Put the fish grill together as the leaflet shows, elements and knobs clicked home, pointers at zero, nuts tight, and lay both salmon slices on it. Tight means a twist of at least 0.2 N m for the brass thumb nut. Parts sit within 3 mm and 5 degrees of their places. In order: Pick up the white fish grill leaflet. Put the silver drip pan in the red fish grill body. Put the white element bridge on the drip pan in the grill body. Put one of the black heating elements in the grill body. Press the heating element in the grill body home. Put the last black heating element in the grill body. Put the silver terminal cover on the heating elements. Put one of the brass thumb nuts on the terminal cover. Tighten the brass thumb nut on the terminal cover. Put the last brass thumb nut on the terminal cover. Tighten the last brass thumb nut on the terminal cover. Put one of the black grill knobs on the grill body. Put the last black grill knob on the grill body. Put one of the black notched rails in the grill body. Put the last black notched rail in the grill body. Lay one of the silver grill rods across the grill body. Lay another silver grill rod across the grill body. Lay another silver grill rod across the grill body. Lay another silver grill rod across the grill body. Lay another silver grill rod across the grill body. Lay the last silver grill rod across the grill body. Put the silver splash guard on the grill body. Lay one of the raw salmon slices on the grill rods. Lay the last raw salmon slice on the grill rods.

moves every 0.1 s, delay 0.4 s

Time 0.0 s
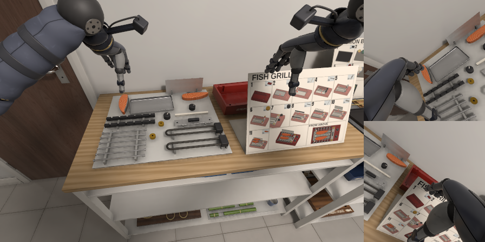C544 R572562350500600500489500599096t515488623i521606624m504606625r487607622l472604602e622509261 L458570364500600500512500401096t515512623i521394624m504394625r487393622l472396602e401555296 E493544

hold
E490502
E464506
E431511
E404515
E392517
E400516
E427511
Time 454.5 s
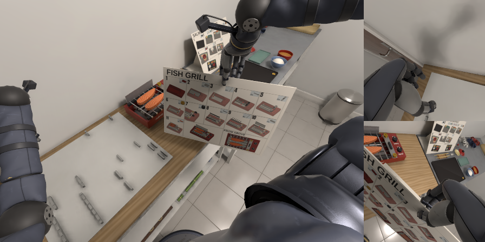C550 R537584360499598481507519598000t515539625i521553625m504550626r487547621l473550609e604511305 L365625329500600500599500511034t515487625i515419626m507457574r490459566l479461560e419606262 E470550

R493499518501485500500
R493499519501484501500
R493499518501484501500
R494499518501485500500
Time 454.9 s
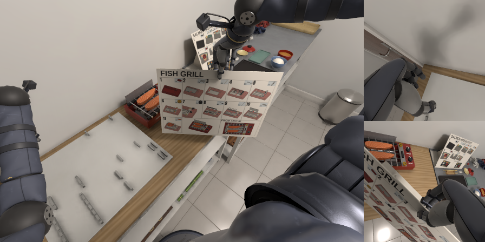C550 R534584369503598482483518597000t515539625i521553625m504550626r487547621l473550609e603514309 L365625329500600500599500511034t515487625i515419626m507457574r490459566l479461560e419606262 E470550

R494498518500485500500
R493498518500484500500
R492499518500484500500
R493499518500484499500t500517493i499491496r500499500
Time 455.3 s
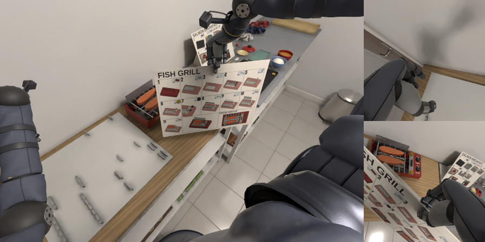C550 R531584377507599484460517590000t515539625i521553625m504550626r487547621l473550609e601517313 L365625329500600500599500511034t515487625i515419626m507457574r490459566l479461560e419606262 E470550

R493499518500484499500
R493500518500485500500
R493504517499485500500
R494510516499486499500
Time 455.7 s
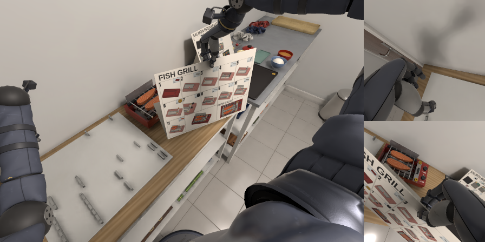C550 R528584387512598486438518576000t515539625i521553625m504550626r487547621l473550609e595520321 L365625329500600500599500511034t515487625i515419626m507457574r490459566l479461560e419606262 E470550

R496521513499489499500
R497529509500492500500
R498528505500496500500
R499521501500498500500
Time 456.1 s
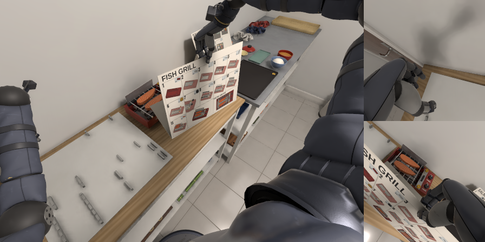C550 R526585394515598488424520561000t515539624i521553625m504550626r487547621l473550609e590522326 L365625329500600500599500511034t515487625i515419626m507457574r490459566l479461560e419606262 E470550

R500510499
hold
R500499499
hold
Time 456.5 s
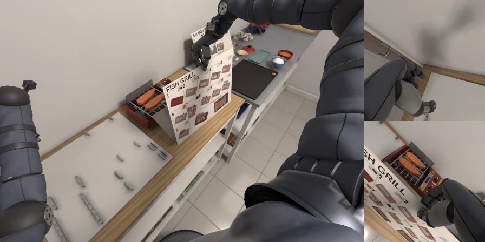C550 R525597397517598488418521553000t515539624i521553625m504550626r487547622l473550609e585528331 L365625329500600500599500511034t515487625i515419626m507457574r490459566l479461560e419606262 E470550

hold
hold
hold
hold
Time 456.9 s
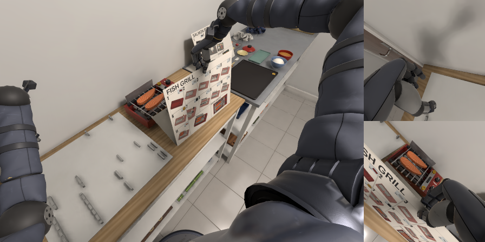C550 R525599398517598489418521553000t515539624i521553625m504550626r487547622l473550609e585529332 L365625329500600500599500511034t515487625i515419626m507457574r490459566l479461560e419606262 E470550

Rm501493496r501498499
hold
hold
R504506497500498500500
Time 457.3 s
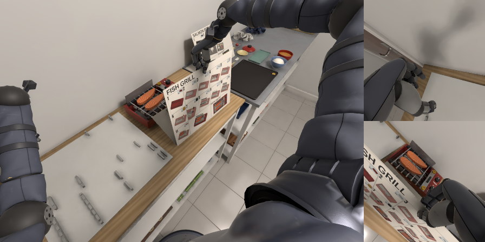C550 R525599398517598489418521553000t515539624i521553625m504550626r487547622l473550609e585529331 L365625329500600500599500511034t515487625i515419626m507457574r490459566l479461560e419606262 E470550

R508514495500495500500
R508517495499494500500m499494497r500499500
R507516496499495501500
R503515498
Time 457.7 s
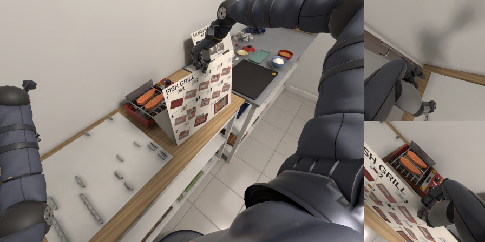C550 R525599397517598489417521552000t515539624i521553625m505550626r488547621l473550609e585529331 L365625329500600500599500511034t515487625i515419626m507457574r490459566l479461560e419606262 E470550

R497512501500499500500e494500503
R492507505e486496506
R488504509m501493496e482498508
R487505510
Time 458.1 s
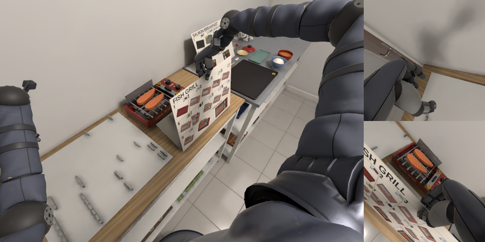C550 R528607396517598489414521546000t515539624i521553625m503550626r488547622l473550609e587533331 L365625329500600500599500511034t515487625i515419626m507457574r490459566l479461560e419606262 E470550

R488505510
R489506510
R489506509
R489506509
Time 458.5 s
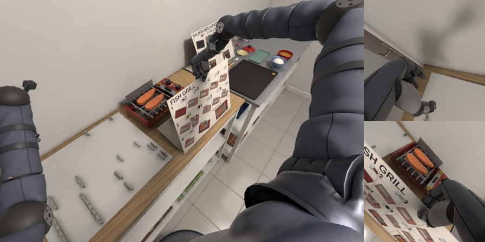C550 R524611399518598489413521545000t515539624i521554625m503550626r488547622l473550609e582533334 L365625329500600500599500511034t515487625i515419626m507457574r490459566l479461560e420606262 E470550

R489506509t499516494m502493496r501497499e480500506
R490506509e475493505
R490506508e472492505
R490507507e471492503
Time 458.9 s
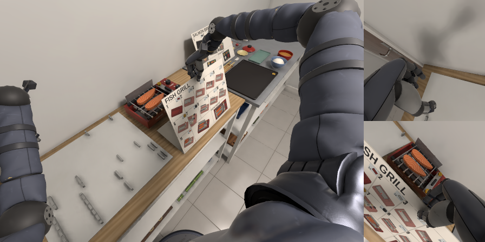C550 R519613403518598489413521545000t515539624i521554625m503550626r487547622l473550609e575535338 L365625329500600500599500511034t515487625i515419626m507457574r490459566l479461560e419606262 E470550

R491505507m500494497r500497498e471493502
R495505505e481497501
hold
R500505501500500500500
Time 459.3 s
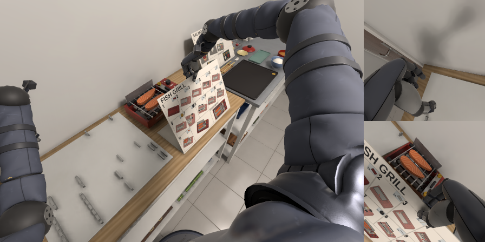C550 R515617407518598489413521545000t515539624i521554625m504550626r488547622l473550609e565534340 L365625329500600500599500511034t515487625i515419626m507457574r490459566l479461560e419606262 E470550

hold
Rt499513496i500493498m501496498
R500504500t500504499i500498499m500498499r500499500
R500502500t500499500i500501500m500501500r500501500l500501500
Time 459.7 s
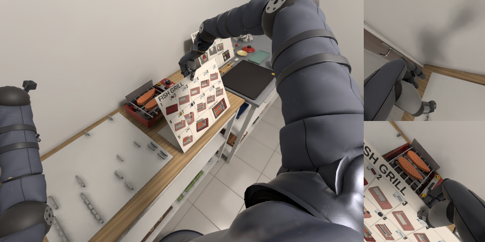C550 R513616409518598490413521545000t515539624i521553625m504550626r487547622l472550609e556532341 L365625329500600500599500511034t515487625i515419626m507457574r490459566l479461560e420606263 E470550

R500501501t500498500i500502500m500502500r500502500l500503500
Rt500497500i500503500m500504500r500504500l500504500
Rt500497500i500505500m500505500r500505500l500505500
Rt499489499i500513500m500511498r500515500l499515500
Rt499483498i500516500m500515499r500518500l499516501
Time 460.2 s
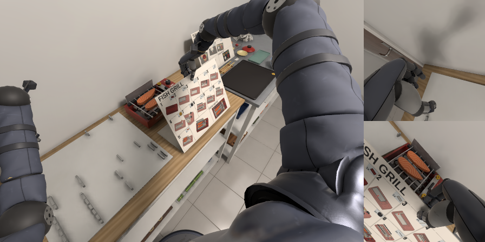C550 R513616409518598490413521545000t515537625i521554625m503550626r487548622l473550609e556532341 L365625329500600500599500511034t515487625i515419626m507457574r490459566l479461560e419606262 E470550

Rt499484498i500511501r501514500l498516501
Rt500494500m500511501r501510500l500510500
Rt500502500i500501500
Rt501505501l501502500
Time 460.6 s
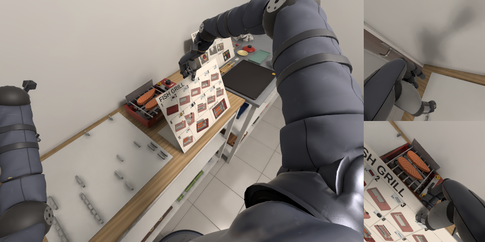C550 R513616409518598490413521545013t515530625i521561625m504556625r487555622l472557609e556532341 L365625329500600500599500511034t515487625i515419626m507457574r490459566l479461560e419606262 E470550

Rl501501500
hold
R499498500
R495489503e501502501
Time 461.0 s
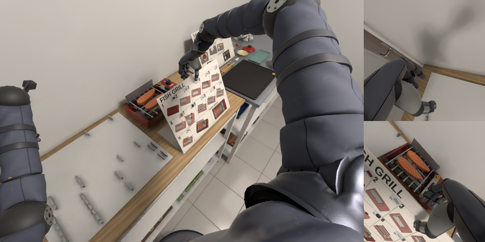C550 R513616409518598489413521545039t515518624i521572626m504572625r488571622l472574609e556532340 L365625329500600500599500511034t515487625i515419626m507457574r490459566l479461560e420606262 E470550

R491479506
R491471499e502491497
R491466489e511483493
R495468476e523479490
R498474467e531480487
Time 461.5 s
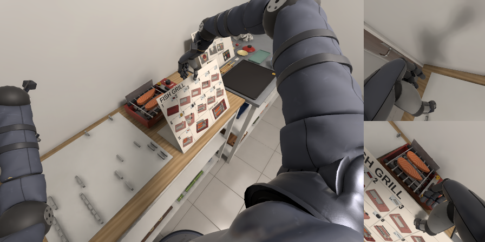C550 R512614410518598489413521545036t515521624i521572625m504573625r488572622l473575609e557532341 L365625329500600500599500511034t515487625i515419626m507457574r490459566l479461560e419606262 E470550

R500480470e528486488
R500486478e520492491
R499493489
R499498497
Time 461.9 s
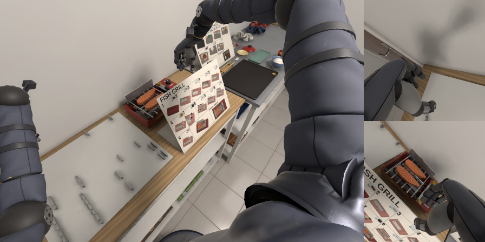C550 R508600403518598490413521545036t515521624i521572625m504573625r488572622l473575609e566523336 L365625329500600500599500511034t515487625i515419626m507457574r490459566l479461560e420606262 E470550

hold
hold
hold
hold
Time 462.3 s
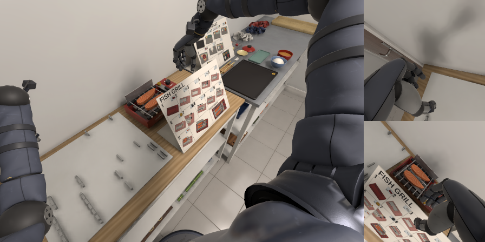C550 R508595396518598490413520546036t515521624i521572625m504573625r488572622l473575609e570521334 L365625329500600500599500511034t515487625i515419626m507457574r490459566l479461560e419606262 E470550

hold
hold
hold
hold
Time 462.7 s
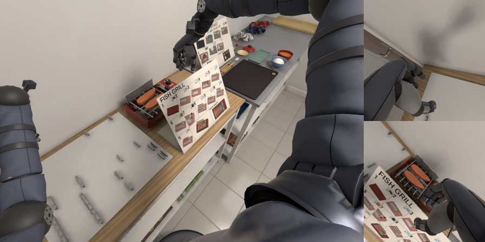C550 R508595395518598490413521545036t515521624i521572625m504573625r488572622l473575609e571521334 L365625329500600500599500511034t515487625i515419626m507457574r490459566l479461560e419606262 E470550

hold
hold
hold
hold
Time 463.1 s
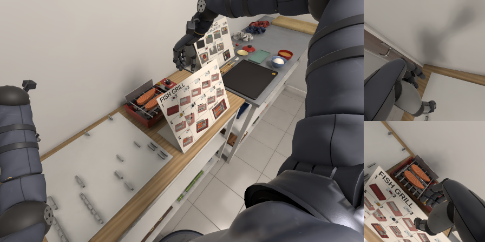C550 R508595395518598489413521545036t515521624i521572625m504573625r488572622l473575609e571521334 L365625329500600500599500511034t515487625i515419626m507457574r490459566l479461560e420606262 E470550

hold
hold
hold
hold
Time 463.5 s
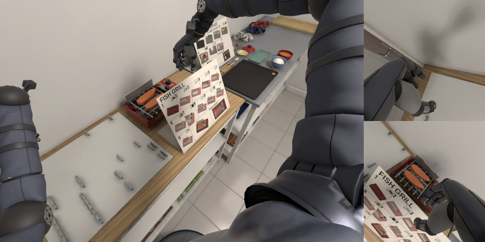C550 R508595395518598489413521545036t515521624i521572625m504573625r488572622l473575609e571521334 L365625329500600500599500511034t515487625i515419626m507457574r490459566l479461560e419606262 E470550

hold
hold
hold
hold
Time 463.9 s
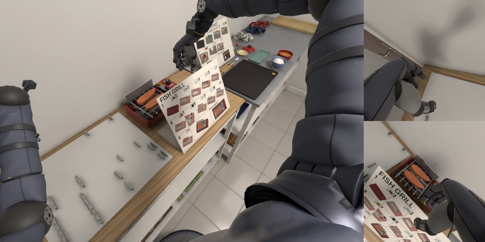C550 R508595395518598489413521545036t515521624i521572625m504573625r488572622l473575609e571521334 L365625329500600500599500511034t515487625i515419626m507457574r490459566l479461560e419606262 E470550

done
